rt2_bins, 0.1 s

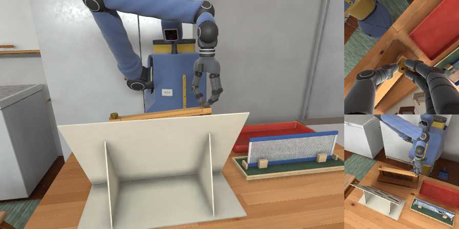R 564 121 1043, -1 -1 -100, 64 77 -1, 15, tips 0 -20 177, 15 17 178, -15 19 179. Base. Camera 1411 -5 1283, -94 -1 -33, -1 100 -2

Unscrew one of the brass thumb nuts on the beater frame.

0 128 128 128 128 128 165 254 128 130 127 128 128 128 128 127 127 128 128 128
